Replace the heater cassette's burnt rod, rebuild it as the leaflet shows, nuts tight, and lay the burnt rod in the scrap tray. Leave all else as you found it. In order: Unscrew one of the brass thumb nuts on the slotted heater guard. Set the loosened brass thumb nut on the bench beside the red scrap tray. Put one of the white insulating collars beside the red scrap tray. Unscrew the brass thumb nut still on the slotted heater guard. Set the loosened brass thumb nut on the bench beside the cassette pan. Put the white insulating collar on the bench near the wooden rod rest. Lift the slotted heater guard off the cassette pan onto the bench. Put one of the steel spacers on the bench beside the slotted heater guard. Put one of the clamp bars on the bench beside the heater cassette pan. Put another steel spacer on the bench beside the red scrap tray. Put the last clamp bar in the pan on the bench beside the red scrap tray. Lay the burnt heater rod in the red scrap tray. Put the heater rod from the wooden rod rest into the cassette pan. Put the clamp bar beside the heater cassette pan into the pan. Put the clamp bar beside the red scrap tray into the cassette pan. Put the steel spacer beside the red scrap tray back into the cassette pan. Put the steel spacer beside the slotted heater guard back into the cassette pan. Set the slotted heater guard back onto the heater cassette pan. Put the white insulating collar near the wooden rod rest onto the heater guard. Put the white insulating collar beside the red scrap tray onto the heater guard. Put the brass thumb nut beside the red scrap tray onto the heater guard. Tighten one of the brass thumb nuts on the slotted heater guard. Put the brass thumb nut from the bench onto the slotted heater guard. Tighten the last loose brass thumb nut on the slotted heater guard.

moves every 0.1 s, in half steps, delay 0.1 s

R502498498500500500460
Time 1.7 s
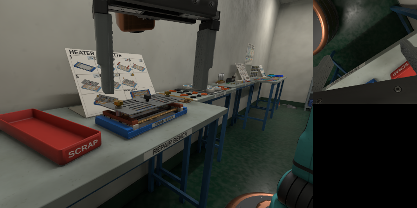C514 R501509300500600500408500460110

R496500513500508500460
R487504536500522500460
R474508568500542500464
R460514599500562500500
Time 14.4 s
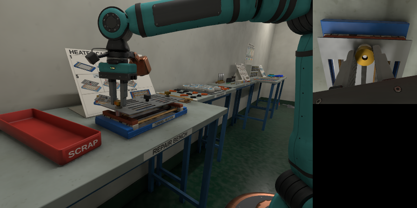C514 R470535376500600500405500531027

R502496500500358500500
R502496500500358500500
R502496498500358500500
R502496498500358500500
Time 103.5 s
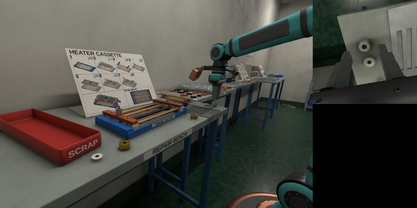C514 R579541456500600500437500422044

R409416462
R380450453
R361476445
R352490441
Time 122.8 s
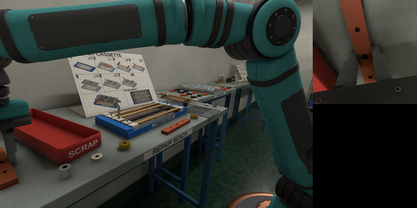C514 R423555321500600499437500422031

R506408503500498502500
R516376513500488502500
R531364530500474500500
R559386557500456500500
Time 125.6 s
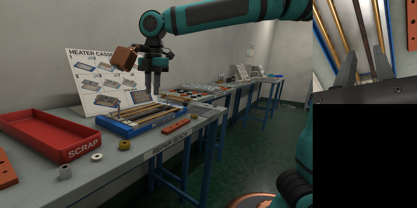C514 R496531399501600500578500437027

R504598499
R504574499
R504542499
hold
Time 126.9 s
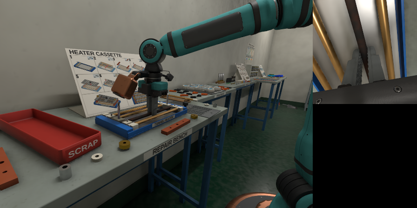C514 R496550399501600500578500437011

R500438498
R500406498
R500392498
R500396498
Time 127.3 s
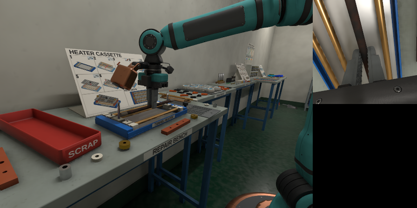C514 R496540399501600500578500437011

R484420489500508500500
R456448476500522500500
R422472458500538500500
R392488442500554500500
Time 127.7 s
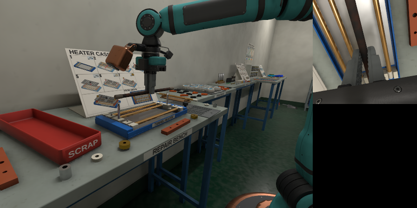C514 R492528397501600500573500432011

R372496431500564500500
R363498425500570502500
R359498424500572502500
R359498424500572502500
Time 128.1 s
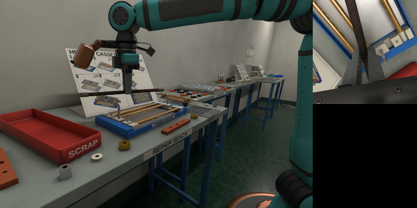C514 R472527386501600500545500411011

R357498424500572502500
R357500424500572502500
R359498422500572502500
R359498422500572502500
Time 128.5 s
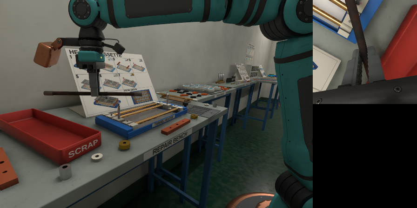C514 R449528374501600500506500400011

R363504425500572502500
R368516428500570500500
R392532442500560500500
R426546459500546500500
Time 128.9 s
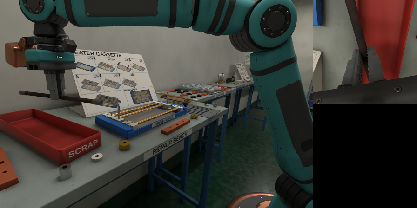C514 R426529362501600499466500406011

R461544477500530502500
R486528489
hold
R500500498
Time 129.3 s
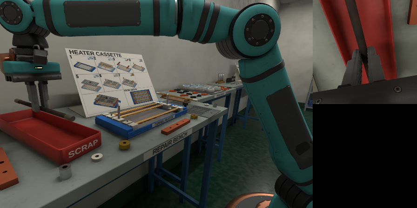C514 R419536358500600499450499413011

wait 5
R502494498
hold
hold
hold
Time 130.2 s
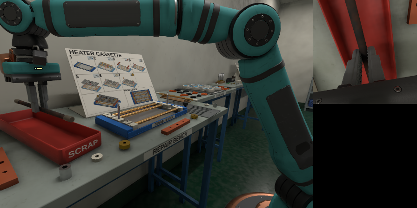C514 R419536357500600499450499413011

R502520500
R502546500502498500500
R502574500
R504584499
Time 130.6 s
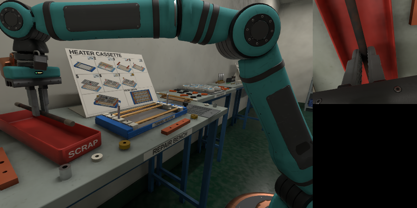C514 R419540358500600500451500413011

R504574499
R504556499
R502532498
hold
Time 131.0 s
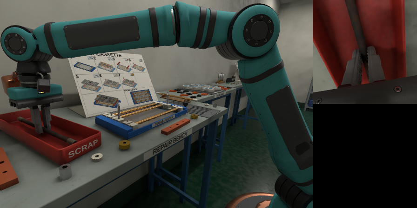C514 R419552358500600500451500413011

hold
hold
R502490500500500500516
R502476500
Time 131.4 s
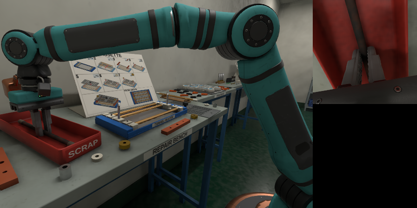C514 R419554358500600500451500413011

R502444498
R506410499
R522380502
R544370506
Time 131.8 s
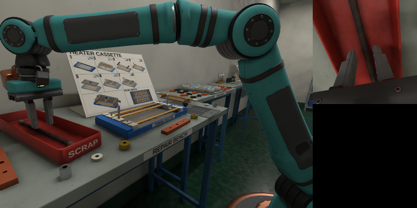C514 R419545358500600500451500413027

R581392512500502500500
R617428519500504500500
R646462524
R662482526500504500500
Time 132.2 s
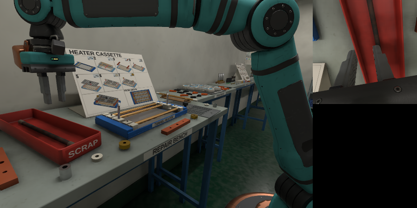C514 R432529360500600500450500413027

R668492526500504500500
R670496528500506500500
R669496532
R666496539500504500500
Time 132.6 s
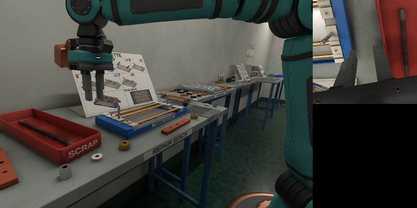C514 R459528365500600499448499415027

R661496553500504500500
R655498568500506498500
R643498588
R634498603500506498500
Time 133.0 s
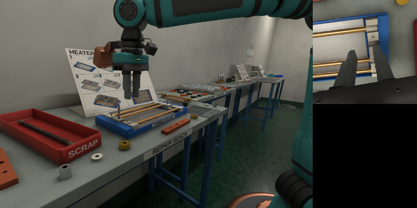C514 R484528374500600499445499416027

R624498615
R619496622502504500500
R614496628502504500500
R611496629502506498500
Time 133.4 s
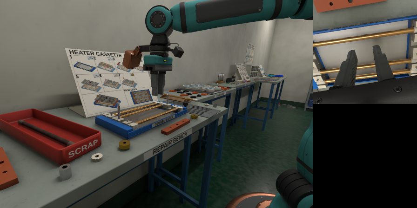C514 R503528393500600499443499418027

R609498633502506498500
R602498638
R588496645502504498500
R573496653502504498500
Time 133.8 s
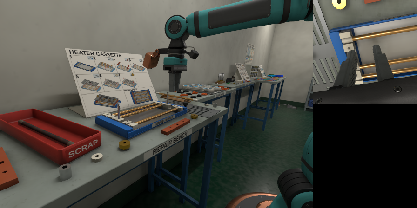C514 R520528415500600499441499419027

R553496662502506498500
R536498667
R521496670502504500500
R512498673502504500500
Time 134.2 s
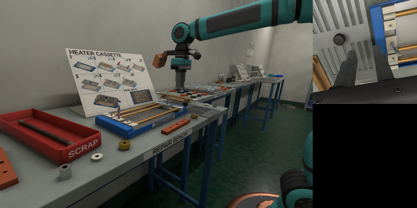C514 R528528440500600499439499421027

R508496674502506500500
R508498674
R508500672502504498500
R508502664
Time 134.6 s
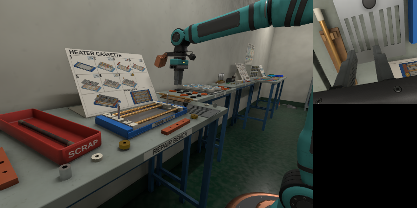C514 R529528468499600498436498423027

R506510637502502498500
R504516604
R503514562
hold
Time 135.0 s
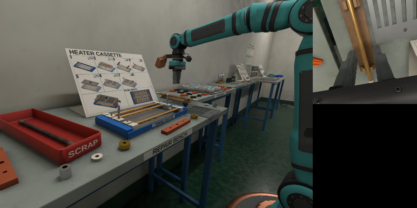C514 R530530489500600499436499424027

R502500511
hold
hold
hold
hold
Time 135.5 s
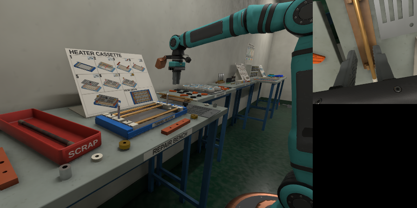C514 R530531491500600499436500424027

R500528500
R500558502
R502592502
R502604502
R502592498
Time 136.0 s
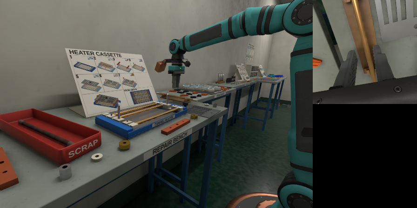C514 R529538492500600500436500424027

R502570498
R502540498
hold
hold
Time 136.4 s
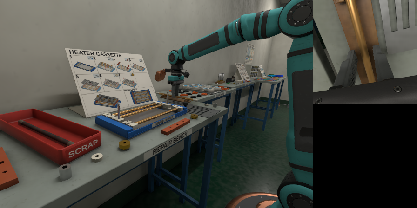C514 R529551492500600499436500424027

hold
hold
R502498498500500500473
hold
hold
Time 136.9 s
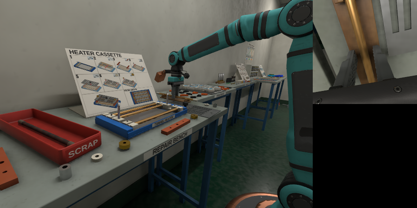C514 R530552492500600500436500424021

hold
R500486498
R500466498
R501434496500502500500
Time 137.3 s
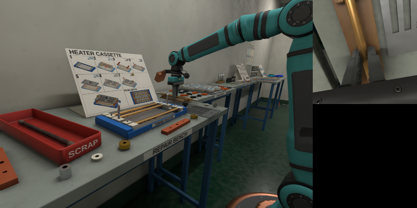C514 R529552492500600499436500424011

R500398490500508502500
R491382470500522502500
R478388439500540500500
R466416405500554500500
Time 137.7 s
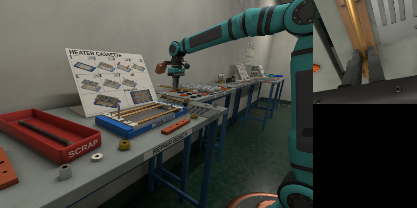C514 R529537489500600499431499428011

R455450372500566500500
R449476353500570500500
R444490344500574500500
R443496342500574500500
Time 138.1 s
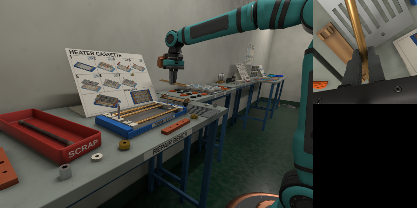C514 R521529469500600500409500458011

R443496342500574500500
R443498340498574500500
R445498340498574502500
R443498340498574502500
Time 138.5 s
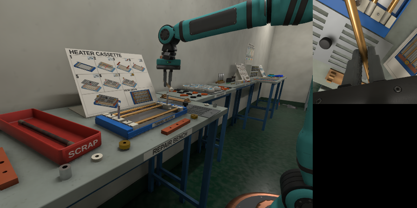C514 R512528444500600501400500499011

R443496340500574502500
R445496342498574500500
R444496344498572500500
R450498359498560500500
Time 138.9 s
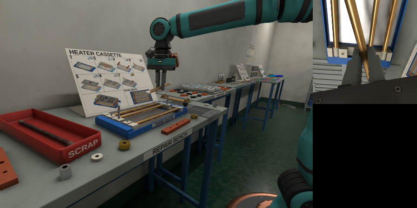C514 R503528418500600501408499540011

R460498383498546502500
R471498420498528502500
R486496455
hold
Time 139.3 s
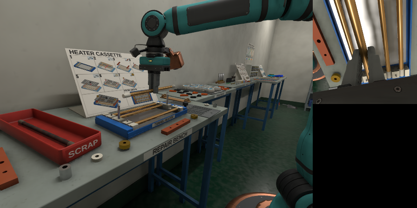C514 R497528400500600500421499562011

hold
hold
hold
R500524498
R500550498500502500500
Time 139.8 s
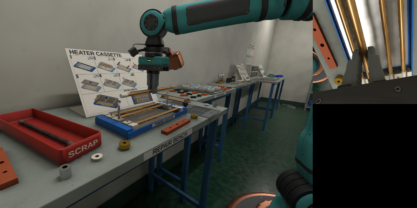C514 R496528399500600500422500562011

R501580496
R501590496
R500580498
R502562498
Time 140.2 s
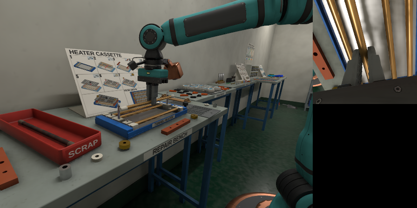C514 R496541399500600500422500563011

R502546498
R504536499
R502524498
R502512500
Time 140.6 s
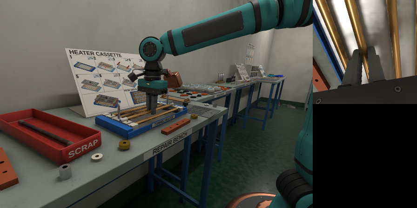C514 R496549398500600500422500563011

hold
hold
hold
R502490498500500500516
R502478498
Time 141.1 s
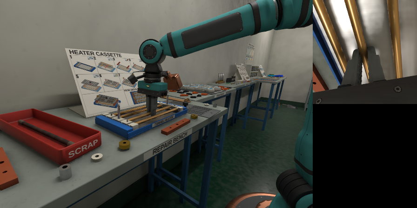C514 R496550399500600500422500563011

R502454498
R502434498
R502430498500492500500
R505438497500482500500
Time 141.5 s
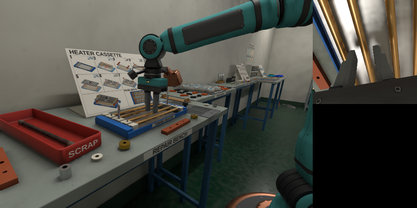C514 R496545399500600500422500563027

R507446495500462500500
R509452494500440500500
R516454491500418500500
R521458487500400500500
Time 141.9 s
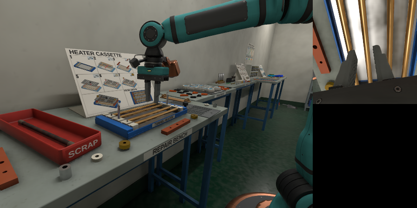C514 R496536398500600500413500549027

R525464482500392500500
R530470477500388502500
R533476473500388502500
R537482472500386502500
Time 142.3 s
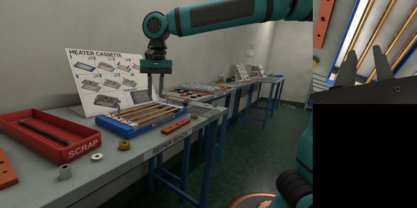C514 R500530396500600500400500493027

R537488472500386500500
R539492472500386500500
R539496472500388500500
R539498472500388500500
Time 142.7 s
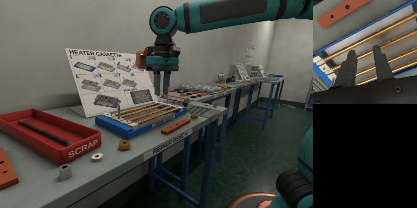C514 R505528391500600500424500435027

R539500472500388500500
R539502472498388500500
R537508472498388500500
R537512474498386500500
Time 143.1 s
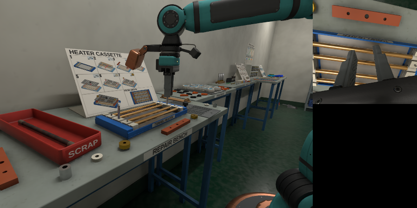C514 R511528387501600500478500402027

R533520475498386500500
R530526479498388500500
R525532482498398500500
R521536487500410502500
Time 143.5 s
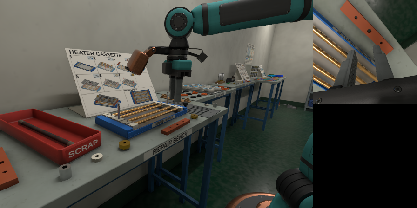C514 R517532383501600500541500409027

R514540492500434500500
R509538495500456500500
R505528497500476500500
hold
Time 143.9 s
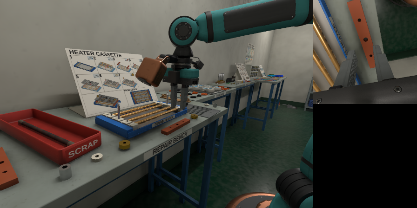C514 R519538382501600500575500434027

hold
hold
hold
R502520498500500500517
R504542499
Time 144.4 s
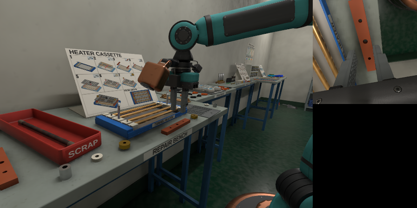C514 R519540382500600500578500438027

R504564499
R502570498
R502562498
R502546498
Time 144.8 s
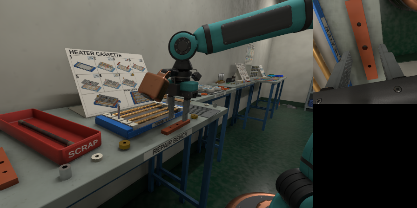C514 R519548382501600500578500438044

R504526499
hold
hold
hold
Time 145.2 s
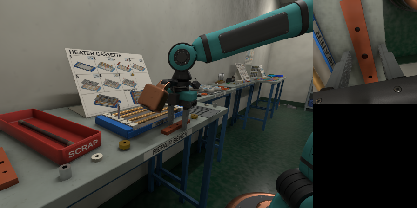C514 R520555382501600500578500438044

hold
R502498498500500500460
R502498498500500500460
R502498498500500500460
R502498500500500500477
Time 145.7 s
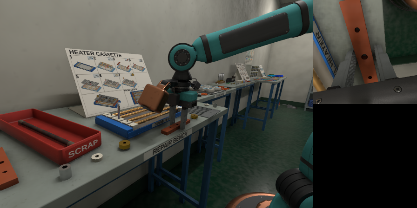C514 R520555382500600500578500438023

hold
hold
R502486498
R502466498
R500434498
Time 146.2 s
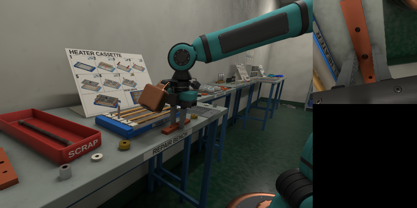C514 R520554382501600500578500438023

R500402500
R501384508500514500500
R500382522500536500500
R498400546500562500500
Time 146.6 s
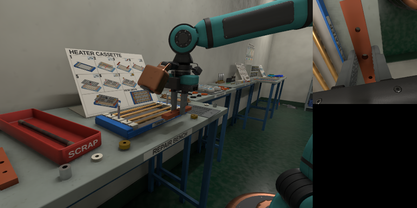C514 R519540382500600500576500435023

R493426572500584500500
R490454594500598500500
R487476607500606500500
R488490614502608500500
